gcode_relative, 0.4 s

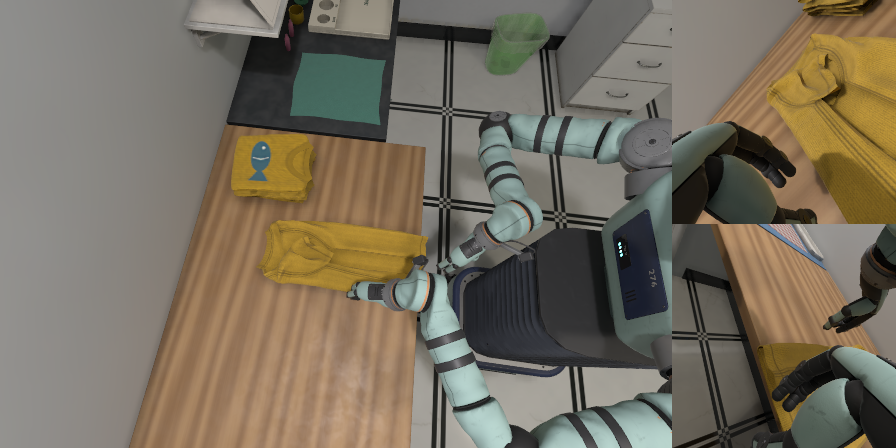R 418 -10 59, 0 0 -100, 83 56 0, 30, tips 13 18 104, 18 61 105, 4 61 105. L 622 93 65, 0 1 -100, -100 -1 0, 30, tips 13 -18 104, 18 -61 105, 4 -60 105. Base. Camera 674 240 901, 5 -35 -93, -99 -13 0

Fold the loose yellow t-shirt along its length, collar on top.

T1 G91 G1 X0.5 Y-3.0 Z-0.6 A1.0 B-1.1 C-1.0 S30.1
T2 G91 G1 X-8.3 Y-0.4 Z2.2 A-0.5 B-1.7 C0.0 S30.8
